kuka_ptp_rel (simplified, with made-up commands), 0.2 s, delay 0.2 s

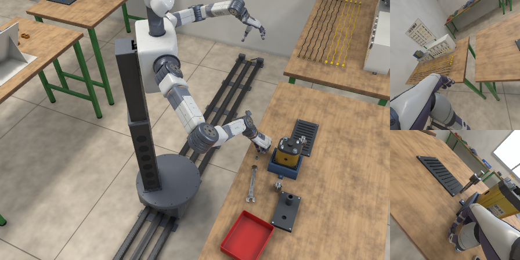R joints 51 73 -85 111 25 -53 84, 490 -383 23, 0 0 -100, 94 -33 0, 4, tips 15 33 124, 16 60 125, 7 45 63, -10 43 56, -22 42 51. L joints 69 45 -53 108 52 -93 49, 591 205 297, 0 0 -100, -100 0 0, 96, tips 15 12 123, 21 -106 124, 4 -106 125, -13 -107 122, -28 -104 102. Torso joints 816. Base. Camera 10 -1438 1372, 9 68 -73, 99 -17 -3

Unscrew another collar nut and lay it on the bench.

R: PTP_REL {A1 -0.01, A2 -0.03, A3 0.02, A4 -0.14, A5 0.04, A6 0.10, A7 -0.06}
R: GRIP(3.0)
R: SET_thumb({thumb_x -1.0, thumb_y -13.0, thumb_z 4.0})
R: SET_index({index_x -2.0, index_y 13.1, index_z 4.0})
